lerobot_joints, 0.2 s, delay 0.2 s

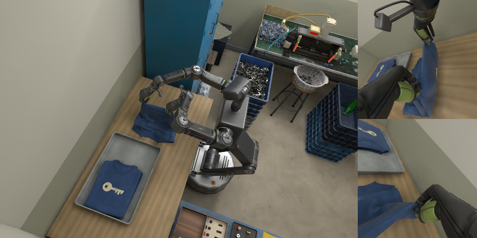R joints 96 11 -92 56 88 -53 11, 661 11 979, 4 3 -100, 80 59 5, 1, tips 15 41 123, 16 59 126, 4 56 126, -13 49 121, -28 50 110. L joints 116 13 -106 110 78 -92 127, 453 21 982, 4 -6 -100, -85 -52 0, 0, tips 17 -47 122, 17 -60 126, 4 -55 125, -13 -51 121, -27 -52 109. Torso joints 364. Base. Camera 234 1026 2490, 8 -53 -84, -95 -28 9
{"right_j1.pos": 96.0, "right_j2.pos": 11.4, "right_j3.pos": -91.7, "right_j4.pos": 56.4, "right_j5.pos": 88.1, "right_j6.pos": -53.2, "right_j7.pos": 11.0, "right_grip.pos": 1, "right_thumb_x.pos": 14.8, "right_thumb_y.pos": 41.2, "right_thumb_z.pos": 123.3, "right_index_x.pos": 16.2, "right_index_y.pos": 58.9, "right_index_z.pos": 126.2, "right_middle_x.pos": 4.2, "right_middle_y.pos": 55.9, "right_middle_z.pos": 126.3, "right_ring_x.pos": -12.7, "right_ring_y.pos": 49.0, "right_ring_z.pos": 121.4, "right_little_x.pos": -28.0, "right_little_y.pos": 50.5, "right_little_z.pos": 109.6, "left_j1.pos": 115.5, "left_j2.pos": 13.4, "left_j3.pos": -105.8, "left_j4.pos": 109.6, "left_j5.pos": 77.8, "left_j6.pos": -91.7, "left_j7.pos": 126.9, "left_grip.pos": 0, "left_thumb_x.pos": 17.1, "left_thumb_y.pos": -46.5, "left_thumb_z.pos": 122.1, "left_index_x.pos": 16.6, "left_index_y.pos": -60.3, "left_index_z.pos": 126.2, "left_middle_x.pos": 4.4, "left_middle_y.pos": -55.4, "left_middle_z.pos": 125.1, "left_ring_x.pos": -12.8, "left_ring_y.pos": -50.7, "left_ring_z.pos": 121.4, "left_little_x.pos": -27.4, "left_little_y.pos": -52.4, "left_little_z.pos": 109.4, "t1.pos": 364.1, "forward.pos": 0.0, "left.pos": 0.0, "turn_left.pos": 0.0}

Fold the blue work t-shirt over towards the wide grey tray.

{"right_j1.pos": 92.7, "right_j2.pos": 16.4, "right_j3.pos": -93.0, "right_j4.pos": 60.8, "right_j5.pos": 85.9, "right_j6.pos": -50.8, "right_j7.pos": 12.1, "right_grip.pos": 0, "right_thumb_x.pos": 19.3, "right_thumb_y.pos": 71.8, "right_thumb_z.pos": 107.5, "right_index_x.pos": 19.3, "right_index_y.pos": 36.8, "right_index_z.pos": 117.4, "right_middle_x.pos": 4.3, "right_middle_y.pos": 44.2, "right_middle_z.pos": 120.9, "right_ring_x.pos": -12.8, "right_ring_y.pos": 49.4, "right_ring_z.pos": 121.4, "right_little_x.pos": -27.9, "right_little_y.pos": 50.4, "right_little_z.pos": 109.5, "left_j1.pos": 111.6, "left_j2.pos": 7.6, "left_j3.pos": -108.3, "left_j4.pos": 107.5, "left_j5.pos": 73.3, "left_j6.pos": -88.5, "left_j7.pos": 132.0, "left_grip.pos": 0, "left_thumb_x.pos": 19.3, "left_thumb_y.pos": -71.4, "left_thumb_z.pos": 108.6, "left_index_x.pos": 19.5, "left_index_y.pos": -38.4, "left_index_z.pos": 117.6, "left_middle_x.pos": 4.5, "left_middle_y.pos": -47.5, "left_middle_z.pos": 121.1, "left_ring_x.pos": -12.8, "left_ring_y.pos": -50.6, "left_ring_z.pos": 121.4, "left_little_x.pos": -27.3, "left_little_y.pos": -52.4, "left_little_z.pos": 109.4, "t1.pos": 364.5, "forward.pos": -0.1, "left.pos": -0.1, "turn_left.pos": 0.0}
